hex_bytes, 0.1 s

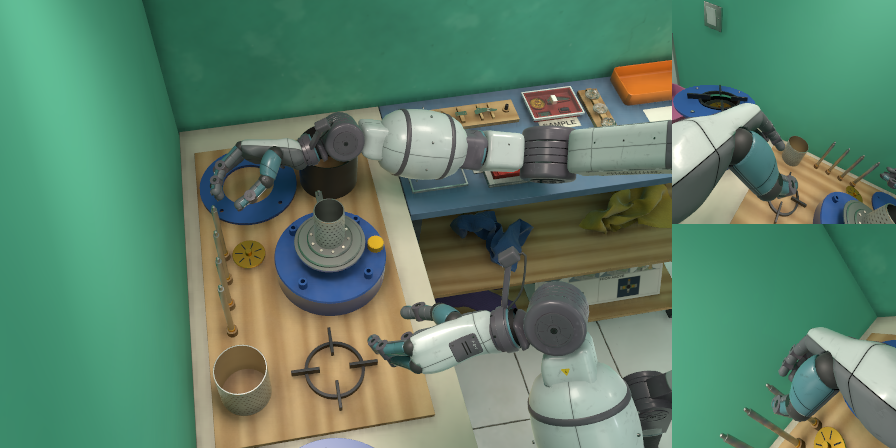R -216 1070 855, -54 27 -80, -83 0 56, 36, tips 21 30 153, 30 86 155, 6 86 154. L 82 970 511, -53 65 55, 72 0 69, 31, tips 21 -23 153, 22 -94 155, 9 -55 93. Base. Camera 2049, -1 81 59, 100 1 0

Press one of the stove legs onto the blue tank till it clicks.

7FA8028037F780B801AFD800800800800800800800800800800800800800800800BCD800800800800800800800800800800800800
